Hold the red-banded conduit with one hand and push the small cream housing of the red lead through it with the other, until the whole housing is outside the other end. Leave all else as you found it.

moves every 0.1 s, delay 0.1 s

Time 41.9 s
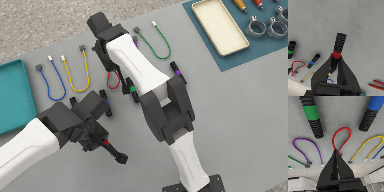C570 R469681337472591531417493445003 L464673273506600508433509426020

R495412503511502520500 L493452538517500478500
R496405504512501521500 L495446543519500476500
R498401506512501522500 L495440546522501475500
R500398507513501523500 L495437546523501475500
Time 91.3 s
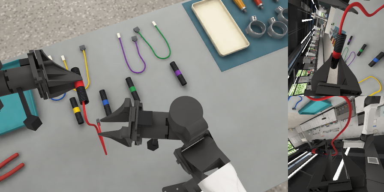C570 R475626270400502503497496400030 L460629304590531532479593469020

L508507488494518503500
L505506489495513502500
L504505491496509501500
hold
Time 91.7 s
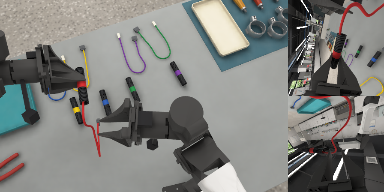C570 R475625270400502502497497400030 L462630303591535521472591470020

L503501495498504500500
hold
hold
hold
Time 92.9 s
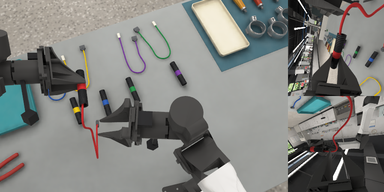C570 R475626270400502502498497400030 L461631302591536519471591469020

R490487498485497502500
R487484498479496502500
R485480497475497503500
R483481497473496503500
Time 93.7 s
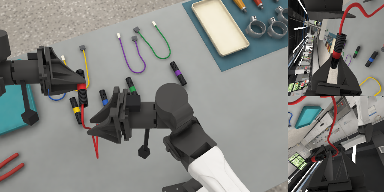C570 R467625269400503498501459409030 L461631302591536519471591469020

R486488503492501502500
R491490502
hold
hold
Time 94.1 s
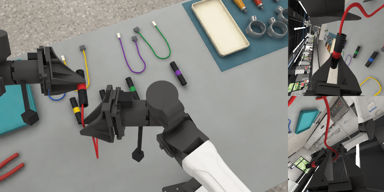C570 R465625270400503498500451413030 L461630302591536519471591469020

R497489501
hold
R497489501502500502500
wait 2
R498488504502501502500
R499488506502501502492
R499488507502502502500
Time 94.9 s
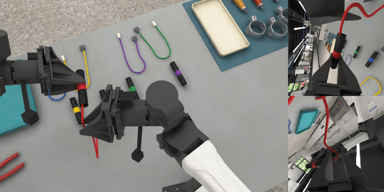C570 R465624270400503498500451413028 L461630302591536519471591469020

hold
hold
R499492505501501502493
hold
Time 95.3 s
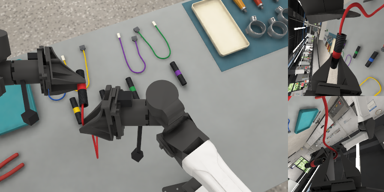C570 R465624270400503498500452412015 L461630302591536519471591469020

R499492505501501502485
hold
hold
hold
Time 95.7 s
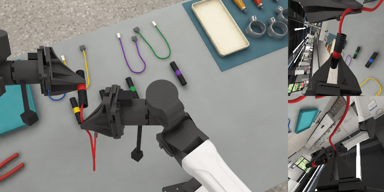C570 R465624270400503499500451413003 L462630301592536518471591469020

hold
hold
hold
hold
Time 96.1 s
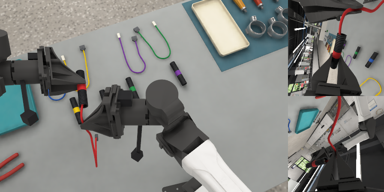C570 R465624270400503499500451413003 L462630301592535518471591469020

hold
hold
hold
hold
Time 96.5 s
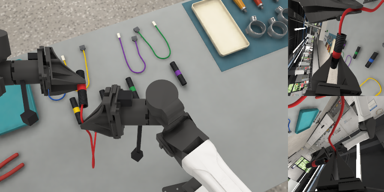C570 R465624271400503499500451413003 L462630301592535518471591469020

hold
hold
hold
hold
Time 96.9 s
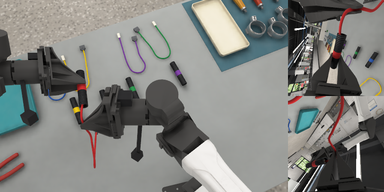C570 R465624271400503499500451413003 L462630301592535518471591469020

hold
hold
hold
hold
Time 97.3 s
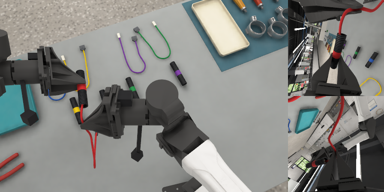C570 R465624271400503499500451413003 L462630301592535518471591469020

hold
hold
hold
hold
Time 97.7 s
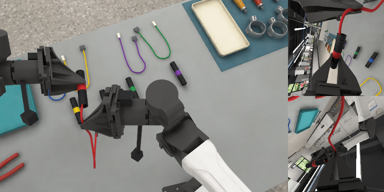C570 R465624271400503499500451413003 L462630301592535518471591469020

hold
hold
hold
hold
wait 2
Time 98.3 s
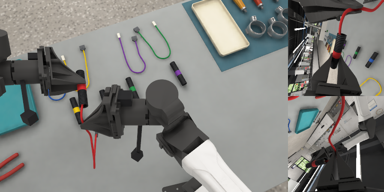C570 R465624271400503499500451413003 L462630301592535518471591469020

hold
hold
hold
hold
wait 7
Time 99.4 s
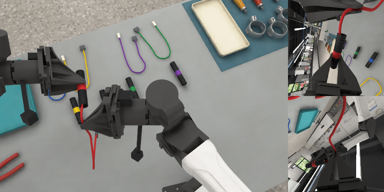C570 R465624270400503499500451413003 L462630301592535518471591469020

hold
hold
hold
hold
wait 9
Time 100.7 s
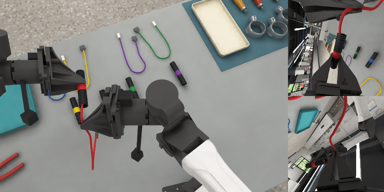C570 R465624270400503498500451413003 L462630301592535518471591469020

hold
hold
hold
hold
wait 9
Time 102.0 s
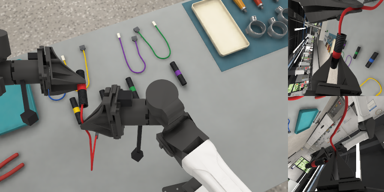C570 R465624270400503498500451413003 L462630301592535518471591469020

hold
hold
hold
hold
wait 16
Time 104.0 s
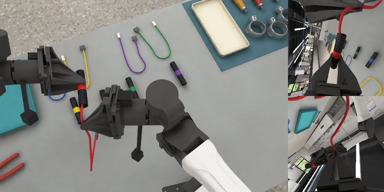C570 R465623270400503498501451413003 L462630302592535518471591469020

hold
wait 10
R499492505501502501500 L503500500500502500500
R499495504496501500500 L502492500506501500500
R500497503489501499500 L502484501511500500500
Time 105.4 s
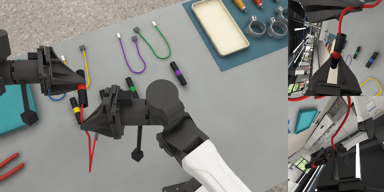C570 R465623270400503498501451413003 L462630302592535518471591470020

R501497502482502498500 L502485501514500501500
R502497502476502498500 L503487501516500502500
R503495502472503497500 L503485501518500502500
R503494502470503498500 L504482501520499501500
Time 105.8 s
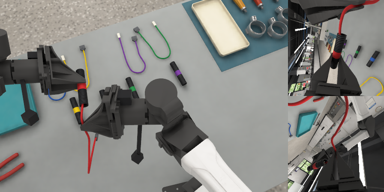C570 R465624270400504498499441419003 L461630302591535520470592474020

R503493501468503498500 L504479501521499501500
R503492501468503498500 L505478500521499501500
R503492501467503498500 L504479500521500501500
R503493501467503497500 L505480500520500501500
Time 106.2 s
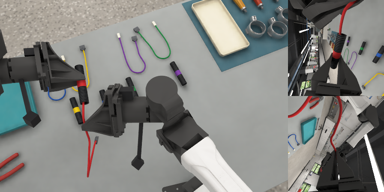C570 R466624270400505499497425434003 L462627304591533526470594484020

R503499501466502497500 L504481499520500501500
R504505500465502496500 L504481499520499501500
R504507499464502495500 L504481498520499501500
R504508499462502495500 L504479498521499501500
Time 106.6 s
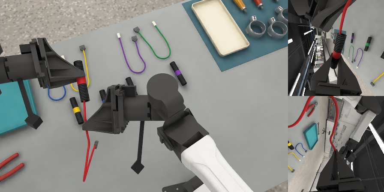C570 R466623270400507500494411455003 L462625305590531530469595497020

R504507499461502495500 L505478498521499501500
R504507500461503495500 L505477498521499501500
R504507500461503495500 L505478498521499501500
R504508500461503495500 L504478497520499501500
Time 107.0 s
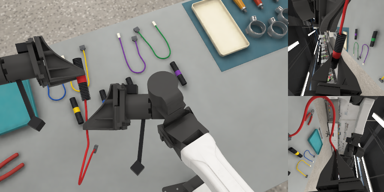C570 R467622270400509499491402483003 L463622305589527536467594511020

R504508500461502495500 L504478496520499501500
R504509500461502495500 L504478496520499501500
R504509500463501495500 L504478496520499500500
R504510500467501495500 L504479496518499500500
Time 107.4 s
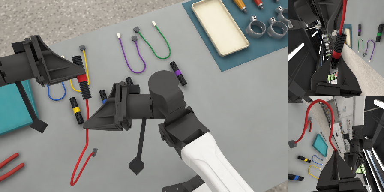C570 R468622270401510499490401506003 L464620305589524539466592521020

R503511500473501496500
hold
hold
hold
